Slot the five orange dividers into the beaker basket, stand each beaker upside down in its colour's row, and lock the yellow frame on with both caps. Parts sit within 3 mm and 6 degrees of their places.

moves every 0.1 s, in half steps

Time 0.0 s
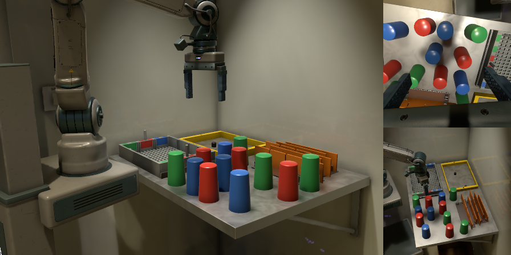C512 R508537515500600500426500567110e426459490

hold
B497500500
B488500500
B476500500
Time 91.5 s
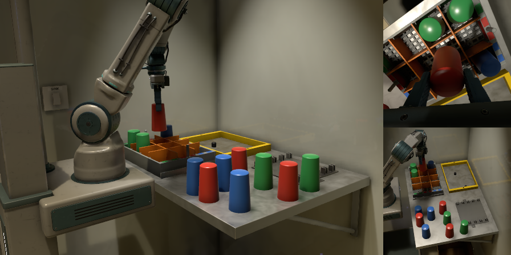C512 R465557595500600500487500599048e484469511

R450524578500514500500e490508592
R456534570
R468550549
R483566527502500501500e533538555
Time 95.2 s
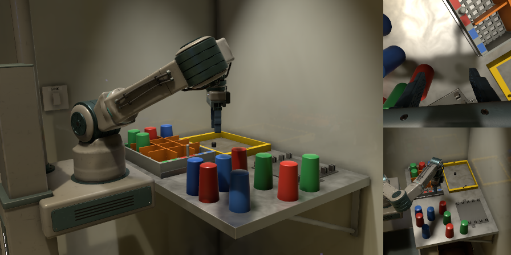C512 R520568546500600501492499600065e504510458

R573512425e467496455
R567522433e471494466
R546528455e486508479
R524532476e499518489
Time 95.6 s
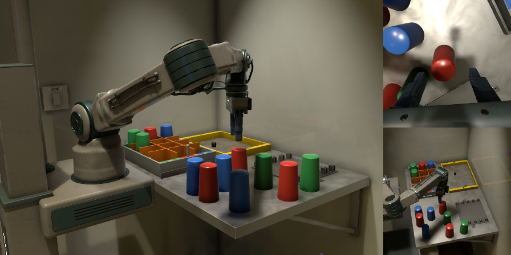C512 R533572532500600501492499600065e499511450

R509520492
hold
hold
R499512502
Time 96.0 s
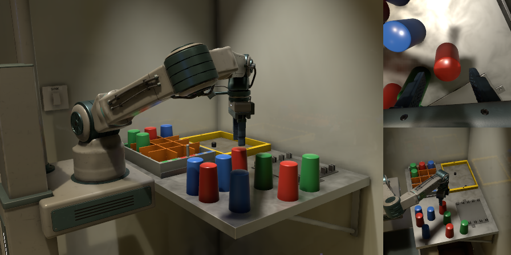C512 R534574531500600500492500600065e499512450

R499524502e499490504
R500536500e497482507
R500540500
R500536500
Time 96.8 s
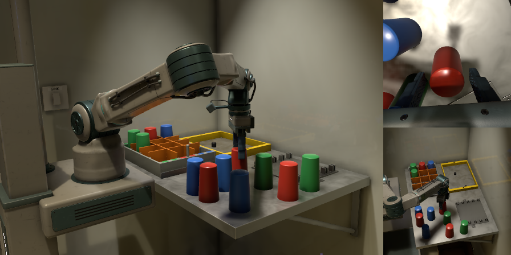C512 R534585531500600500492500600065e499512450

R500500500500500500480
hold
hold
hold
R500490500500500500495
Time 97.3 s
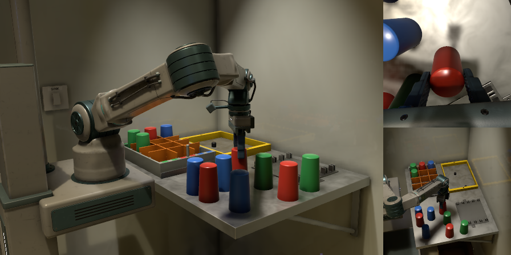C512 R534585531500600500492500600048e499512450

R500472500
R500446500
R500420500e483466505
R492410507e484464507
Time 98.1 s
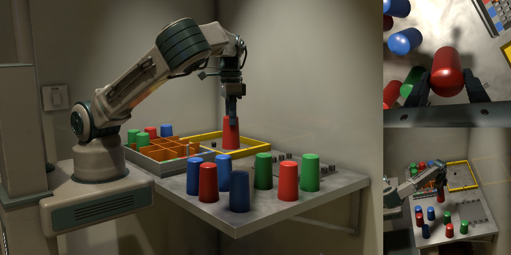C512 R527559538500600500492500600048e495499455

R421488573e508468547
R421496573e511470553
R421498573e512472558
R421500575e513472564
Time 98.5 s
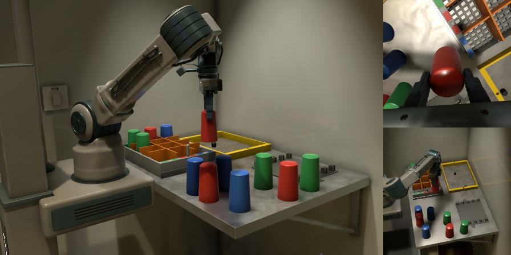C512 R510558554500600500492500600048e497492466

R420500574e511472570
R421500573e510472574
R422502571e506472579
R425502571e502472581
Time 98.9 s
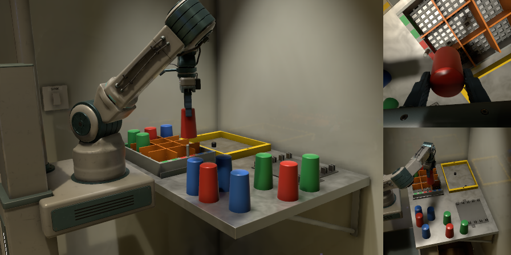C512 R493558570500600500492500600048e499485482

R426504569e499476584
R428506568e496480584
R430510565e494484585
R436516561e493488582
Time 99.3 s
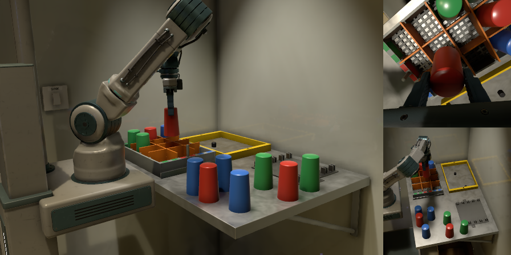C512 R477560584500600500492500600048e498481500

R439524556e495492580
R453538542e498500570
R474552526e503508551
R490562510e510516536
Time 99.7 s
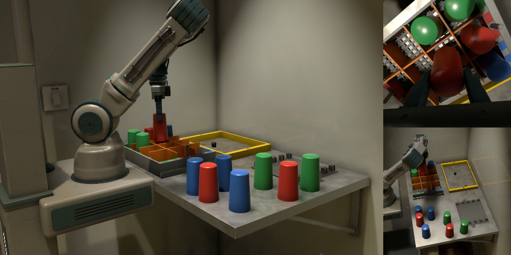C512 R467568593500600500492500600048e497480515

R497568503e515520530
R500564500e513520526
R501552498e511518522
R500532497e507512513
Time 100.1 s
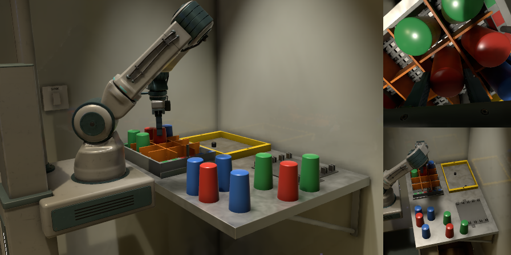C512 R466581594500600500492500600048e500484521

hold
R500502500
hold
hold
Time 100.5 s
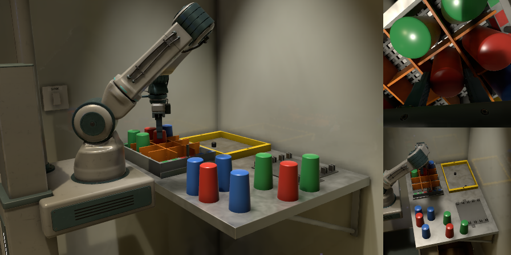C512 R466583594500600500492500600048e501485522

R500500500500500500512
hold
hold
hold
R500490500
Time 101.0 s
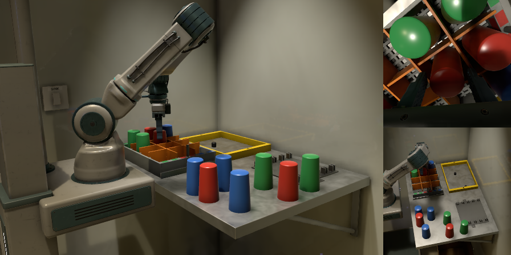C512 R466583594500600500492500600060e501485522

R500474500
R501456493500502500500
R505440481499504502500
R515442458500506503500e492484427
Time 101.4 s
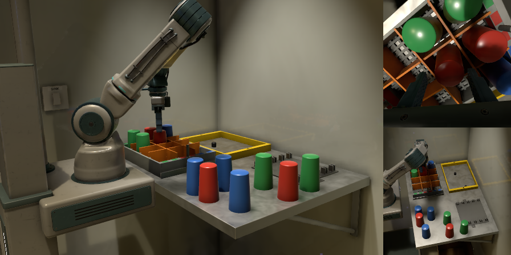C512 R467574592500600500493500600060e498481516

R526456429501508506500e499492399
R535474408501510506505e499500383
R536488401501512506500e494510380
R536498401501512506500e491520380
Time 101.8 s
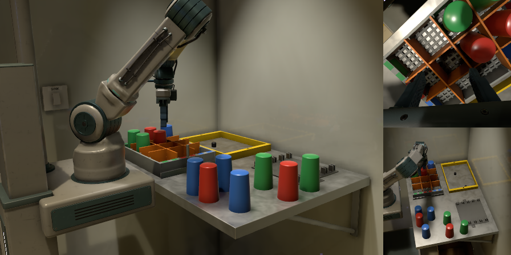C512 R474568575496600502500498600065e497481492

R536500401499510504500e486526381
R536500401499510504500e479530383
R536500401498510506500e471536382
R538500402499510507500e463540386
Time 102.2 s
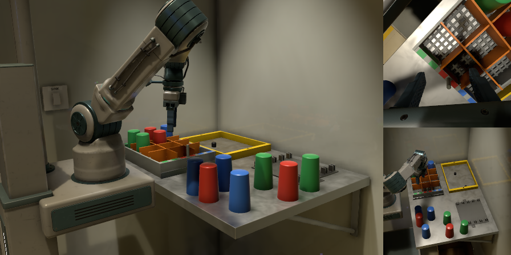C512 R482567553492600502508498600065e493488466

R536500401501510506500e455544390
R536498401499510504500e449542397
R536500401499510504500e443544408
R538502402499510504500e437544416
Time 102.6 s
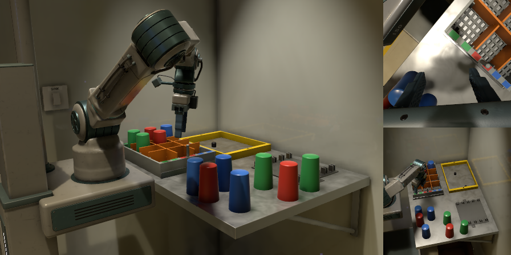C512 R490567532488599504516498599065e482498443

R538502402499512504500e435544425
R535506405498512506500e439542436
R534518409498510506500e446540446
R529528429499508504500e462534462
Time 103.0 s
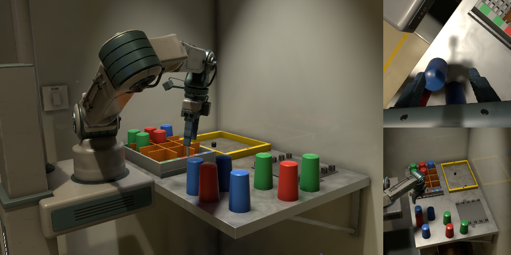C512 R497569512485599505524499597065e469507429

R517532457499506502500e477514481
R507526482e487496497
R503512497e495490503
R503502500500500500500
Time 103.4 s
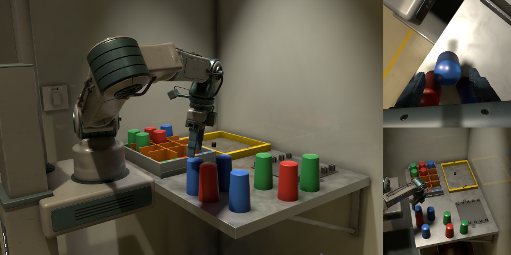C512 R499574506484599505526500597065e465509426

hold
R500500500
R499506502
R499516502
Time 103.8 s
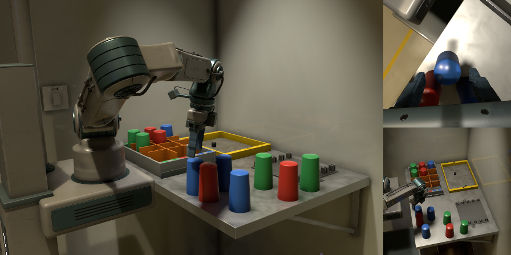C512 R500575506484599505526500597065e465509426

R500528500
R500540500
R500540500e507494508
R502532501e502482510
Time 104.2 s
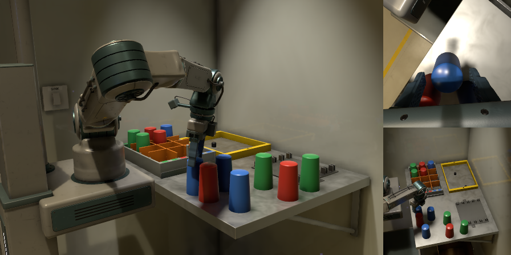C512 R500582506484599505526500597065e466509427

R500520500e501484508
R500508500500500500500
hold
R500500500
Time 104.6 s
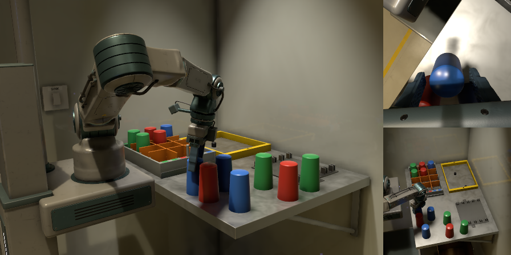C512 R500585506484599505526500597065e467507428

R500500500500500500480
hold
hold
hold
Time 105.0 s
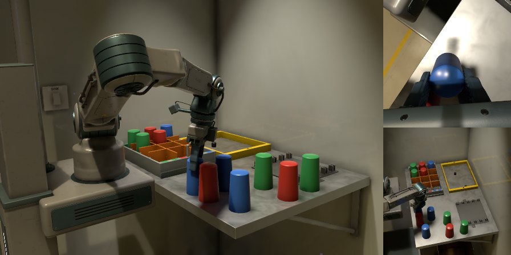C512 R500585506484599505526500597048e467507428

R500496500
R500480500500500500495
R500456500
R499426502e477474507
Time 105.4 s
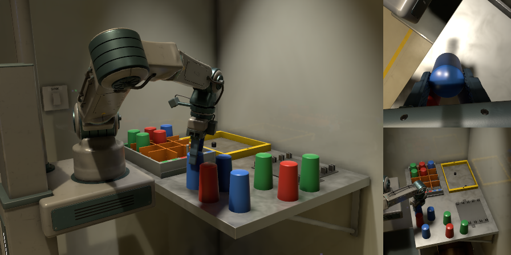C512 R500578506484599505526500597048e465505428

R498404509e477468510
R493402531e494458523
R489412558e516450541
R485434586e537448556
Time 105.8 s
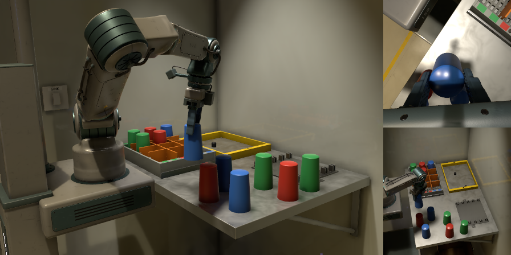C512 R498559514484599505526500596048e463496433

R483454601e549448567
R481472610e555450575
R480484612e555454582
R480492612e552456588
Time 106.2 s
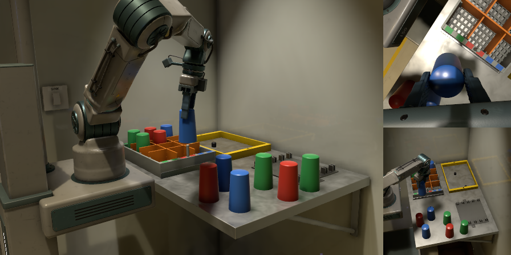C512 R494553537484599504526500597048e474485449

R481496613e549460596
R480500615e544464602
R480500615e540470604
R481502613e534474604
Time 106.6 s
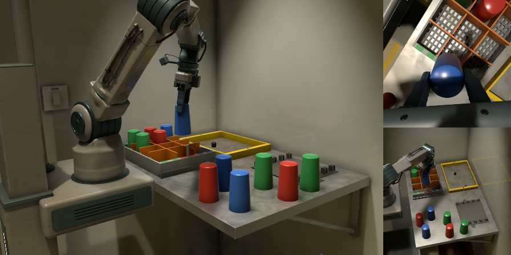C512 R489553562483599504526500597048e484477471

R481504610e530480606
R480508607e527488604
R483510604e527498601
R484516600e526506598
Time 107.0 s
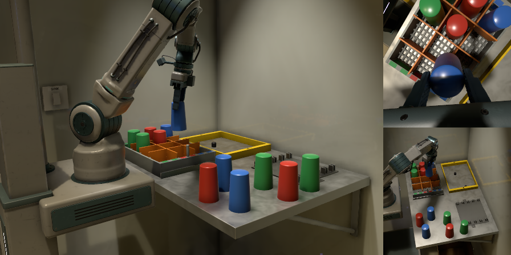C512 R485555584483599504526500597048e490474493

R485522596e525512594
R487532587e524518588
R488544575e524524578
R493558551e524526560
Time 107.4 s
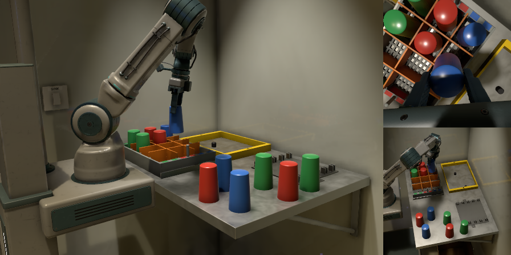C512 R481562602483598504526500597048e495478513

R496570527e523528542
R500574510e523528529
R502574501
R501564498
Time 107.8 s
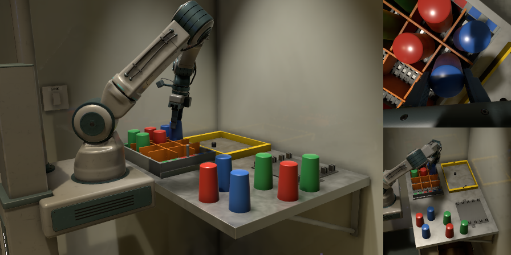C512 R481578604483598504526500597048e500484520

R501548498
R498526499
hold
hold
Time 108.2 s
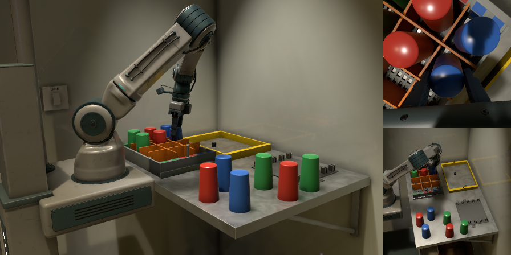C512 R481583604483599504526500597048e502486522

R501500498
hold
hold
R500500500500500500512
hold
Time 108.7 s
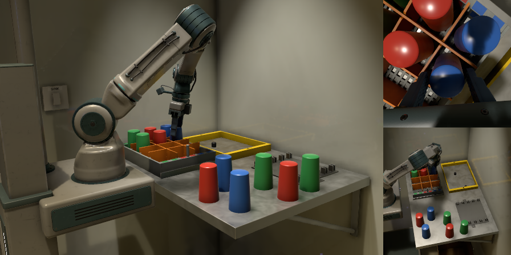C512 R481583604483599505526500597060e502486522

hold
hold
R500490500
R500472500
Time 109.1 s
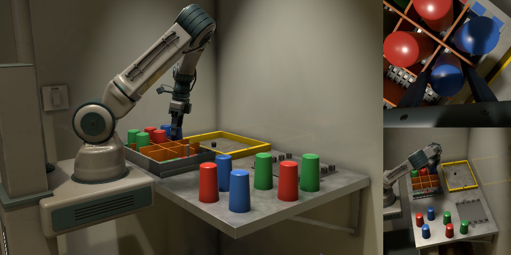C512 R481582604483599504526500597060e502486522

R503452493
R509438479500498497500
R520442452498496496500
R531460423498496496500e481474421
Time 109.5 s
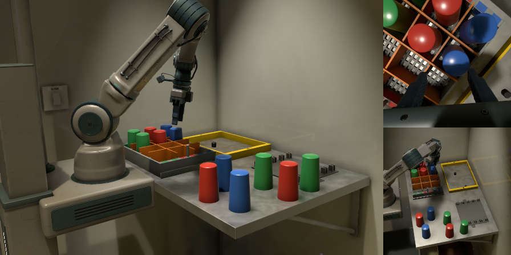C512 R484570597485599504524500597060e497480514

R541478404498496496505e483482407
R543490399499494494500e480486404
R541496397499494494500e477490407
R541500397498494496500e474494408
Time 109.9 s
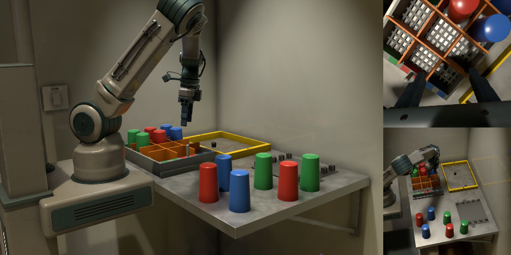C512 R493568575489599503521499598065e493477494

R543500396498494496500e472498411
R544500397498494496500e469502411
R543500399497496495500e466506414
R541502397497496495500e464512417
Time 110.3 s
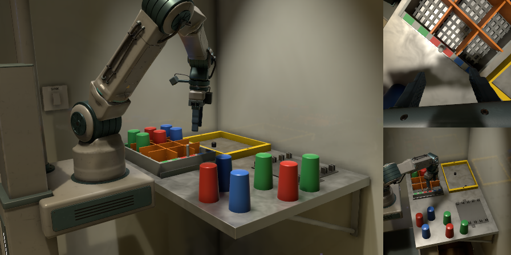C512 R503568553493600502517499599065e486477474

R541500397498494496500e461514417
R543500399499494494500e460516422
R544500397498496493500e459518426
R543500399497496495500e458522431
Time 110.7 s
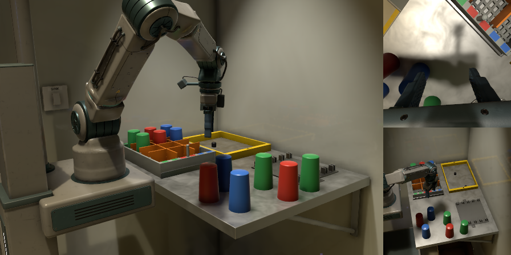C512 R512568531497600501513499599065e478481457

R542506400498496496500e460524437
R541516404498494496500e464526443
R531526423498496496500e475524457
R519532454498498496500e492520475
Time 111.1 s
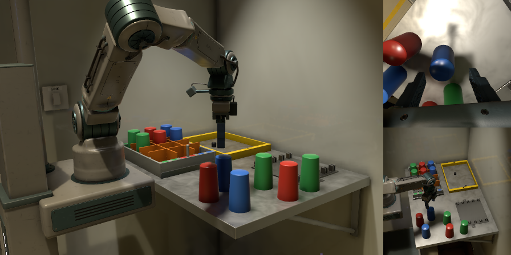C512 R520572513499600501510499600065e470487445

R509526479e500510490
R504514495
hold
R500500500
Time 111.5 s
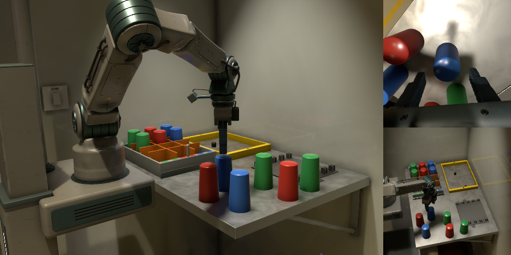C512 R521574512500600500509500600065e471488443

hold
R500506500
R499516502500498500500
R500528500
R500538500
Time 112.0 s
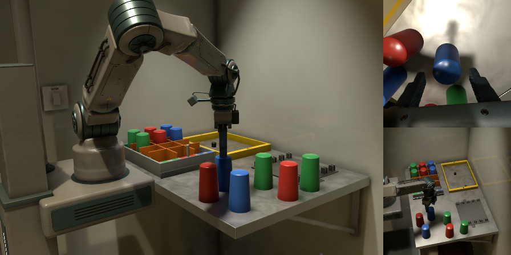C512 R521578512500600500509500600065e472489443

R500540500
R500532500
R500520500
hold
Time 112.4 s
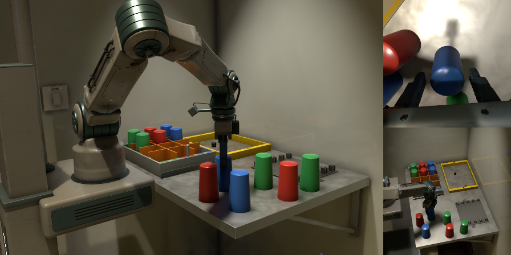C512 R521585511500600500509500600065e475491444

R500502500
R500500500500500500480
hold
hold
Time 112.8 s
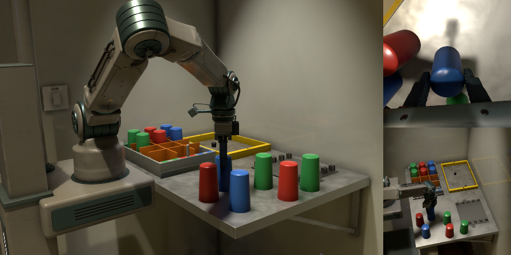C512 R521585511500600500509500600048e475491444

hold
R500498500
R500482500500500500496e493498497
R500462500e483492496
R499434502e472480500
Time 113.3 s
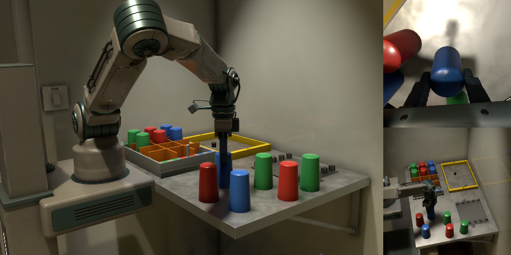C512 R521581511500600500509500600048e473490443

R498412506e465472505
R492410527e475466516
R483424550e492466529
R474446574e509466543
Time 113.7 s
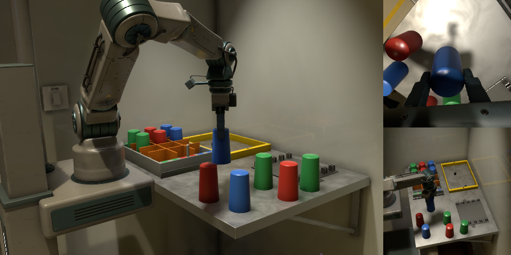C512 R519563517500600500509500600048e468484447

R467466592e521466553
R464480599e530468562
R463490601e530470568
R463496601e531474573
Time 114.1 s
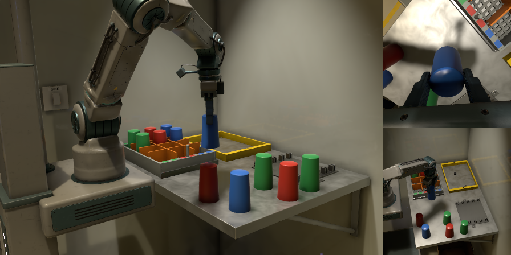C512 R511558537500600500509500600048e474476460

R464498599e531476576
R464500599e530478581
R464502599e528480584
R465502598e525486584
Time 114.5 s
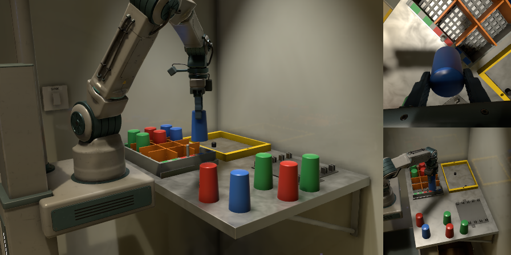C512 R503558558500600500509500600048e480471478

R466504596e523490583
R467508592e522496582
R468512587e523500580
R472522580e524508576
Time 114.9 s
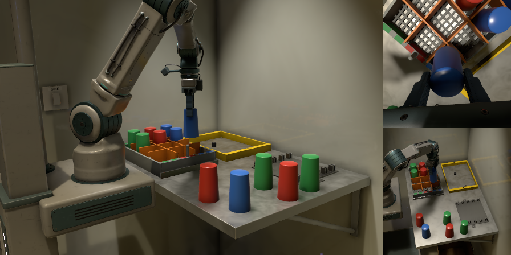C512 R496560578500600500509500600048e485470496

R475532570e526512570
R482546545e524516553
R491558524e524518537
R498566506e526522526
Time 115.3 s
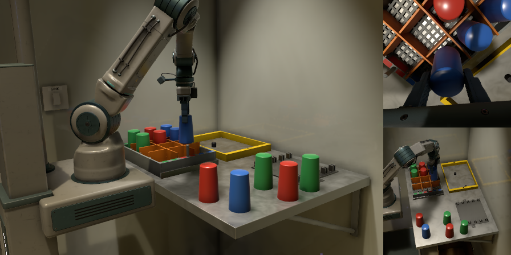C512 R492570589500600500509500600048e491474508

R500566500e525522523
R500558500e521520519
R500544500e516516515
R498524499
